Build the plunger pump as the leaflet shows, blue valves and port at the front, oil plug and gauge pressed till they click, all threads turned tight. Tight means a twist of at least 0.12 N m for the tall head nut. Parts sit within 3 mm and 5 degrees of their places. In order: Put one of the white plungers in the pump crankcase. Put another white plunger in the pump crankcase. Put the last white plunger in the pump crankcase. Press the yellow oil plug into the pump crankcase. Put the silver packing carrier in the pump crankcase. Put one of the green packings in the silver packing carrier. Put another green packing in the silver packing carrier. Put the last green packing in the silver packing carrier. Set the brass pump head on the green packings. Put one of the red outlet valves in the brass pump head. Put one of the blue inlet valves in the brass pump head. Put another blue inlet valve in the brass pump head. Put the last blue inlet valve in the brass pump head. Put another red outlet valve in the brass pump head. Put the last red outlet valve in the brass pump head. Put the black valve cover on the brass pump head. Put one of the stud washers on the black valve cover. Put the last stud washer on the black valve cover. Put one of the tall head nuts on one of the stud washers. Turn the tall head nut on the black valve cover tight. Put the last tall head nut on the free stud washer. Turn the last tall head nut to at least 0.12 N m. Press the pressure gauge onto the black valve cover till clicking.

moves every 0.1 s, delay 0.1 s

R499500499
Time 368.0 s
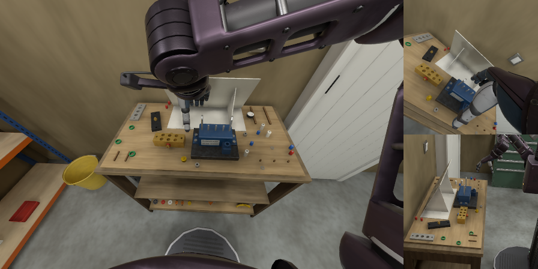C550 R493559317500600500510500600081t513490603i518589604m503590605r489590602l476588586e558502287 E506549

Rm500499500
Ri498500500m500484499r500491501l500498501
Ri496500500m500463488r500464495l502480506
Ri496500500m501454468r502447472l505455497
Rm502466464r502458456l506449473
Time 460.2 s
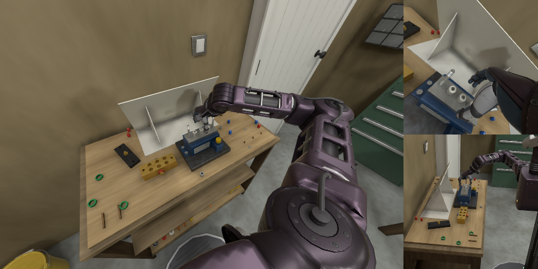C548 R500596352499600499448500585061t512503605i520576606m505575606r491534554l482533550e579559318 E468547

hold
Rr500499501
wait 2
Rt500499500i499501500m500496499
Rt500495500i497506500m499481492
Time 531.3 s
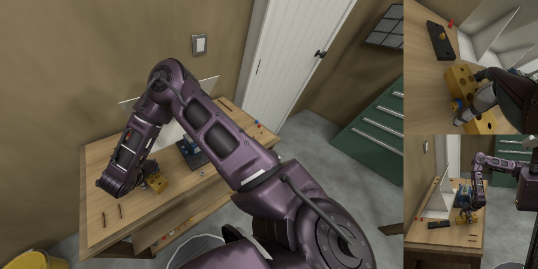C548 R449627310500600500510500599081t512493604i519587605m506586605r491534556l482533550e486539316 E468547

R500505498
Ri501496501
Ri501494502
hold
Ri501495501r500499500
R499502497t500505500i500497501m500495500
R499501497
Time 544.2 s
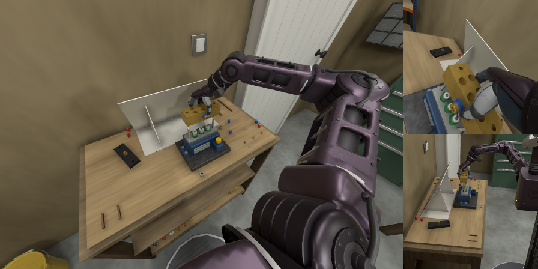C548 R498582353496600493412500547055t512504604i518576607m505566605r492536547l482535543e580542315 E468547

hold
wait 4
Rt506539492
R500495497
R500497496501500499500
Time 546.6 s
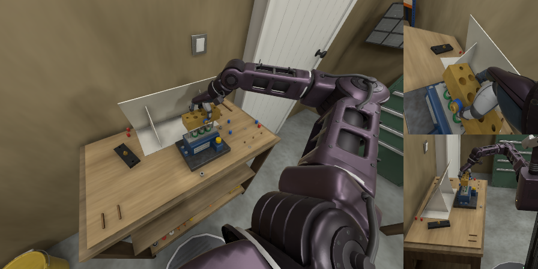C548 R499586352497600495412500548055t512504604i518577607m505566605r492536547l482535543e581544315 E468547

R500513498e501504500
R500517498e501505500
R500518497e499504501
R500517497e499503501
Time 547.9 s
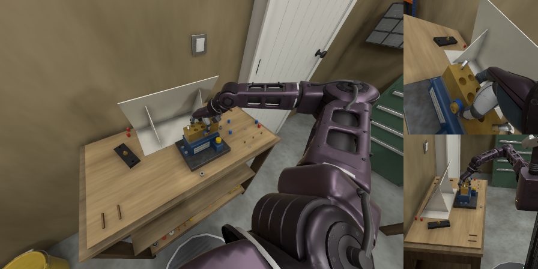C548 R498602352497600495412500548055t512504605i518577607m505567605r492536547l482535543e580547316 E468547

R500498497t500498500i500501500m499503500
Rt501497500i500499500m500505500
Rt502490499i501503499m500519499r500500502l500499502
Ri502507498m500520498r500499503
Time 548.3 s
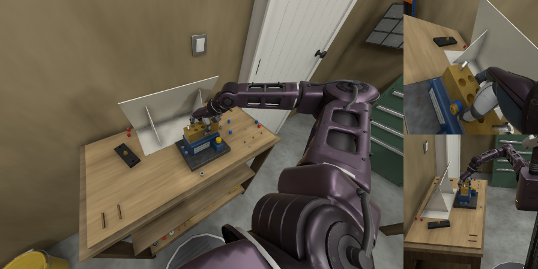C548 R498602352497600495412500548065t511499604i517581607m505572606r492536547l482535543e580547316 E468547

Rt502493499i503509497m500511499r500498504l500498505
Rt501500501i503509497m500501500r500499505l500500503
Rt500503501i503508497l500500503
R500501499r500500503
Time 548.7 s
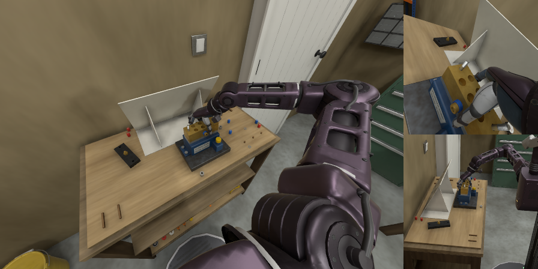C548 R498602352497600495412500548081t513491604i520588605m505586605r492534553l481534548e580547317 E468547

R500502500i500502499m500499500r500500502l501499502
Ri499499500
R500501500
Rt500502501i499498501m500498501
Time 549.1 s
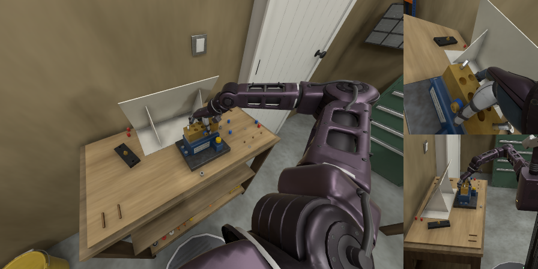C548 R499602352497600495412500548081t513493604i521589604m505585605r492534555l482533550e580547317 E468547

Rt500513503i500495502m500493501r500500499l500500499
Rt500523503i500490503m500488500r500500498l500500498
R499498499t499521502i500490502
R499490500t499515501r500500498l501500498
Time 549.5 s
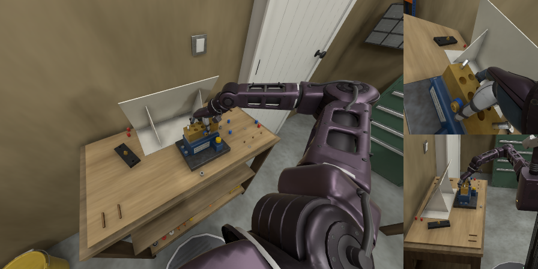C548 R499602352498600495412500548064t513502606i520584606m506575605r492534553l482533548e580547317 E468547

R498480500t500505500i500495501m499500500r500500498l501500498
R499470500t500499500i501500500m499502500r500500498
R505468502t500497500r500500498l500500498
R519478508500502500500t500491498i500504499m500508500r499500500l500500499
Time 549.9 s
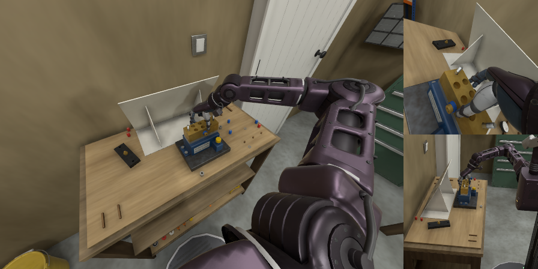C548 R499594352497600495412500548062t513504606i520580607m505575605r492534551l483533546e581546316 E468547

R529489512500503500500t500491498i500504499m500509500r499500504l500500504
R527496511
R519498507501501499500l500500503
R509499503l500500501
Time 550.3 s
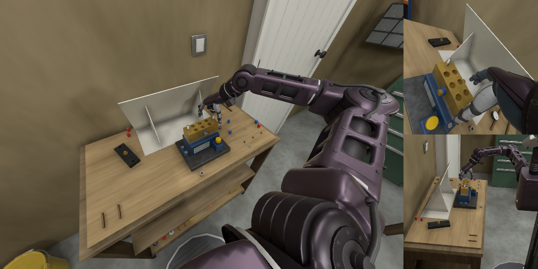C548 R509590357497600495414500550077t512495605i520584606m505584606r491534555l482533549e586548312 E468547

Rr500500501
hold
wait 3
R498499499
hold
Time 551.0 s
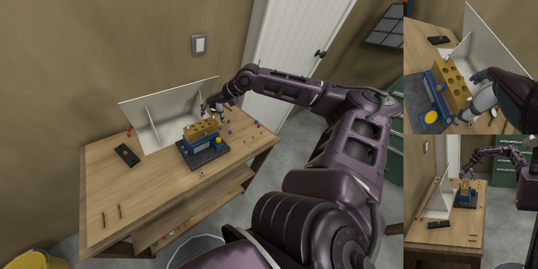C548 R511590357498600496414500551078t512494605i520585606m505585605r491534556l482533550e587549311 E468547

hold
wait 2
Ri498501500m500493500
Rt500498499i496503499m499474492
Rt500496499i494503499m499459475
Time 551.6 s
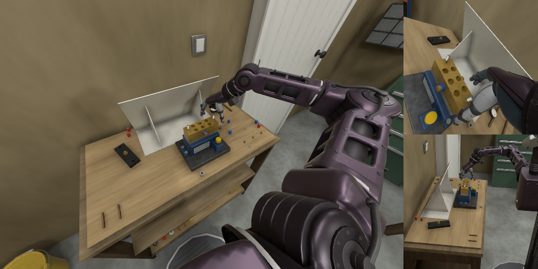C548 R511590357498600496414500551076t512494604i519586605m505580605r491534556l482533550e587549311 E468547

Rt500496499i494503499m500463464
Ri497502499m500480467
Rm500493485
Ri499502499m501498494
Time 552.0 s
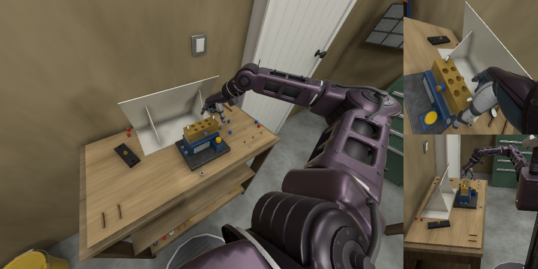C548 R511590357498600496414500551060t512490603i513587605m505537567r491534556l482533550e587549311 E468547

Rm500500497
R502500501t500507501i499492501
R510501504500501500500t500511501i499488501
R520503508500502500500t500514501i500490500
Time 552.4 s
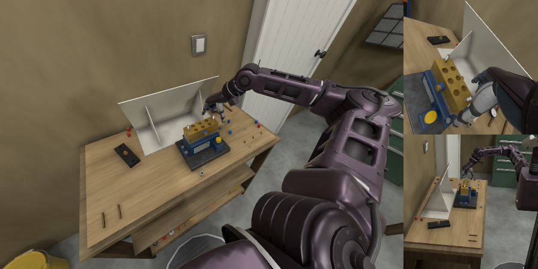C548 R512590358498600496414500551052t512494604i512581606m505537563r491534556l482533550e587549311 E468547

R532506512501502500500t500512500i500494499
R541508516501503499500t500511500i500493499
R547509519501504499500t500512500i500490500
R549509520501504499500t500511500i500489500
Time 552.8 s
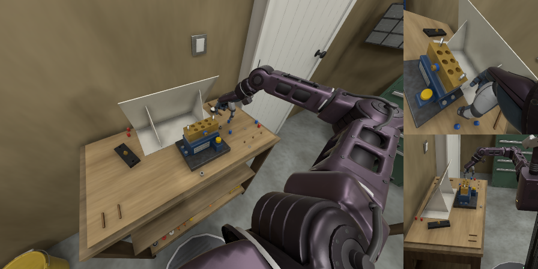C548 R526593364498600497416500554031t512509605i512570606m505537563r491534556l482533550e591553306 E468547

R549509520501503499500t500503500i500495500
R549510520501504499500t501510498i501488498m500500499r500500499l500500499
R549513520501504499500t500503500i500496500m501500500r501500500l501500500
R548516520501504499500t500501500i500499500l500500501
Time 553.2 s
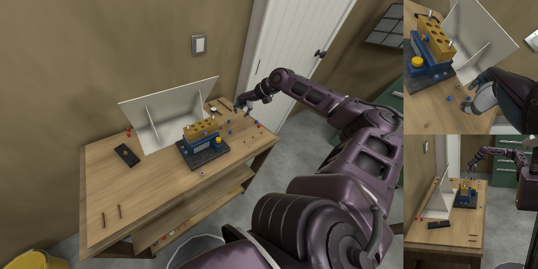C548 R546597373498600498419500558015t513520604i513558605m505537562r491534555l482533550e595556302 E468547

R547520519501504499500t501511498i502488497m500500499r500500499l500500499
R545523519501504498500t500501500i500501500m499500500r499500500l500500501
R544526518501504498500t499498501i499503501l501500500
R541528517501504499500m500500501l500500501
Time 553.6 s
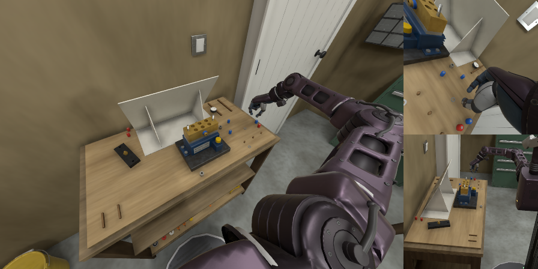C548 R565606381499600499422500563009t513524604i514554605m505536562r491534555l482533550e594556303 E468547

R535529514501504499500t500497500
R526526511501503498500
R515520506
R505514501501501499500
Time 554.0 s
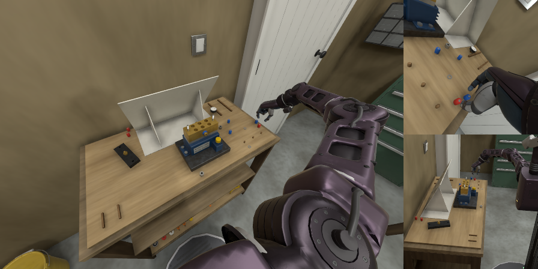C548 R580618387500600500425500566015t513520604i513558606m505536563r491534555l482533550e587557310 E468547

R500508499
R499503499
hold
hold
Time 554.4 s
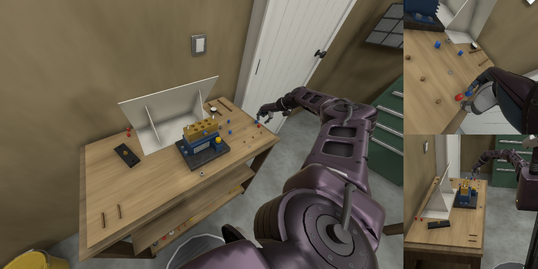C548 R580620387500600500425500567015t513520604i513558606m505536563r491534555l482533550e587558311 E468547

R498499498
hold
hold
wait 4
R498507499t500501500i500497499
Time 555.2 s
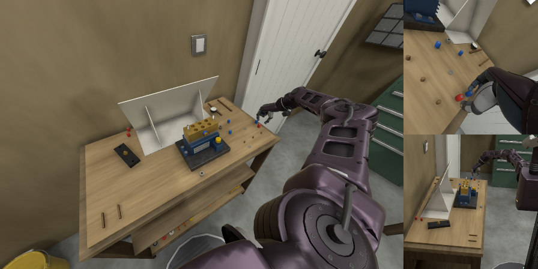C548 R580620387500600500425500567015t513520604i513558606m505536563r491534555l482533550e587558311 E468547

R497514500t500505499i501493498m500500498r500500499l501500498
R498517500t500499500i500499500m500501500r501500500l501500500e493512506
R498515500500500500500t500503500i500497500m500500499r500500499l500500499
R499510499t500502501i500499501m500500501r500500501l500500501
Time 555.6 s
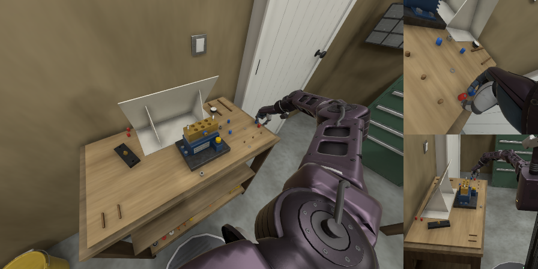C548 R579625388500600500425500567011t513522604i513554605m505537561r492534555l482533550e585560312 E468547

R499504499t500503500i500496500
Rt500504500i500496500
Rt500505500i500495500
Ri501495500
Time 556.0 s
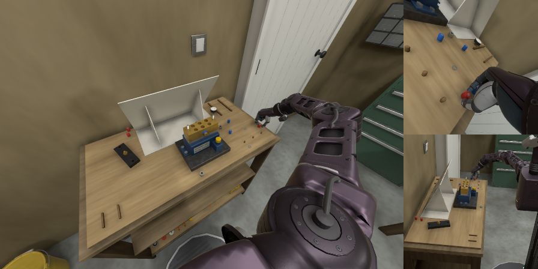C548 R579628388500600500425500567007t513524604i513552605m505537562r492534556l482533550e584561313 E468547

Rt500501499i501497499l500500499
Rt500505498i501494497m500500498r500500498l500500498
Rm500500497l501500498
Rt500507499i500494499r500500497l501500498
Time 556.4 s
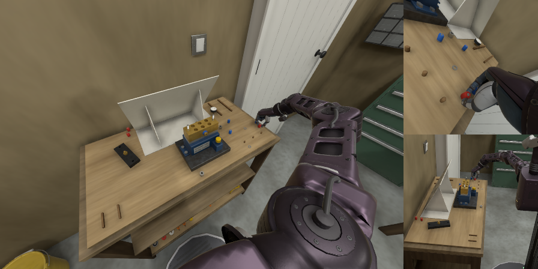C548 R579628388500600500425500567005t513525604i514550605m505537562r492534555l482533550e584561313 E468547

Rm500500497l501500498
Rt501506499r500500498l500500498
Ri501493498m500500497r500500498
hold
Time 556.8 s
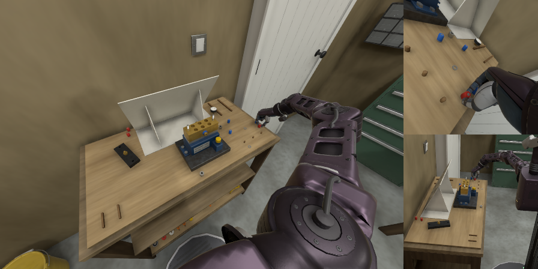C548 R579628388500600500425500567004t513526605i513550606m505537558r492534552l482533547e584561313 E468547

R498499498r500501498l500501499
hold
hold
hold
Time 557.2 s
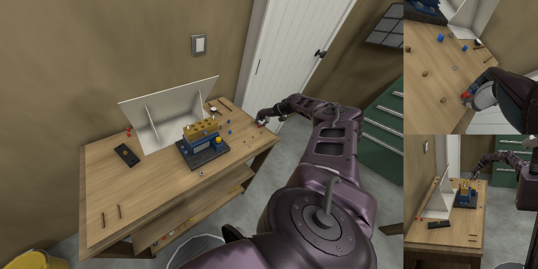C548 R579628387500600500425500567004t513526605i513550606m505537556r492534550l482534546e585561313 E468547

hold
hold
hold
R499488499
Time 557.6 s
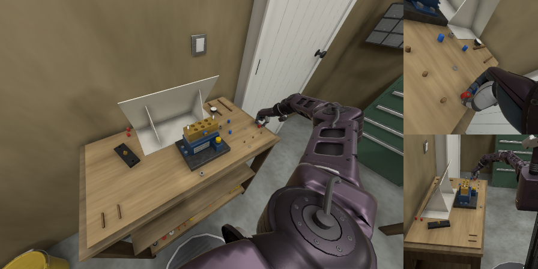C548 R579628387500600500425500567005t513526605i513550606m505537556r492534550l482534546e585561313 E468547

R496477498
R486467494
R475463489500499500500
R467459487
